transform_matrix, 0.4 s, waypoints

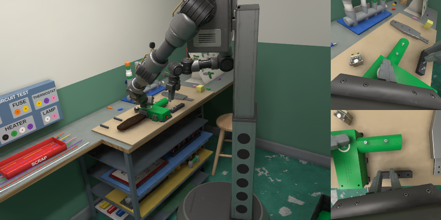R 337 -243 92, 22 -6 -97, -24 -97 0, 22. L 467 -184 79, 2 -80 -60, -100 -2 -1, 0. Base. Camera -134 1411 797, 27 -87 -41, -96 -26 -8
right matrix: 0.946 -0.239 0.220 0.337 -0.232 -0.971 -0.059 -0.243 0.228 0.005 -0.974 0.092; gripper: 0.022
left matrix: 0.007 -1.000 0.020 0.467 -0.598 -0.020 -0.801 -0.184 0.801 -0.006 -0.598 0.079; gripper: 0.000
base: 0.000 0.000 0.000

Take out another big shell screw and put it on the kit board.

right matrix: 0.949 -0.240 0.203 0.430 -0.235 -0.971 -0.050 -0.234 0.209 0.000 -0.978 0.092
left matrix: 0.014 -1.000 0.017 0.467 -0.616 -0.021 -0.788 -0.181 0.788 0.001 -0.616 0.070
